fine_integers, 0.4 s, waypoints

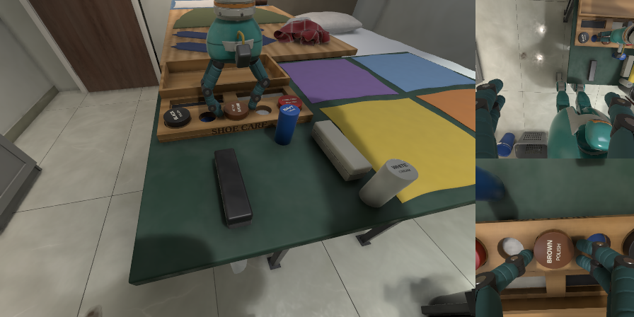R 511 -80 838, 1 1 -100, -1 100 1, 56, tips 0 -37 145, 12 36 147, -12 36 147. L 399 182 1254, 0 0 -100, 0 -100 0, 126, tips 0 75 145, 12 -74 147, -12 -74 147. Base. Head -12 48. Camera 185 -16 1041, 65 -14 -74, -21 -98 0
51125,-8020,83790,-142,31355,86,5561,0,-3710,14545,1152,3570,14668,-1151,3551,14665,39944,18184,125434,31406,-7,-16,12610,0,7515,14544,1151,-7405,14655,-1152,-7406,14655,0,0,0,-2094,8388

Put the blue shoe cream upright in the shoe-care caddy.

50183,-8954,89704,-142,31355,86,5598,0,-3685,14545,1152,3552,14677,-1151,3594,14669,39919,18198,125469,31406,-8,-14,12610,0,7515,14544,1152,-7405,14655,-1152,-7405,14655,-3,-2,0,-2096,8380
